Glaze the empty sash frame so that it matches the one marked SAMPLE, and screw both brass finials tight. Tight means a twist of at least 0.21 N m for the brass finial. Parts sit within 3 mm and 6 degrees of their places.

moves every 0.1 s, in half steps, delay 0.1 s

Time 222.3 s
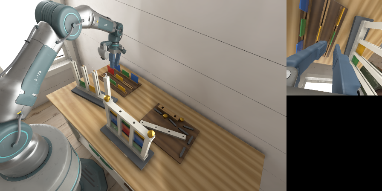C547 R463650455491599488442485420022e434551381

R570558580514508489500
R567556574514508489500
R551544559511506491500
R536532541508504494500
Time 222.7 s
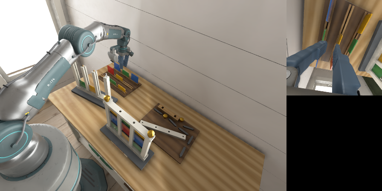C547 R477662472497600496437495422022e440573390

R517514520
R507504505503502497500
hold
hold
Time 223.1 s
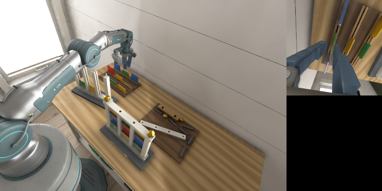C547 R482666478500600499435499424022e442586393

hold
hold
hold
R499498493
R498498491
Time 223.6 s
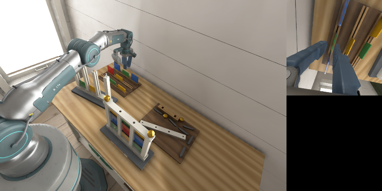C547 R482666478500600499435500424022e442585393

hold
hold
hold
R497512497
R497528497
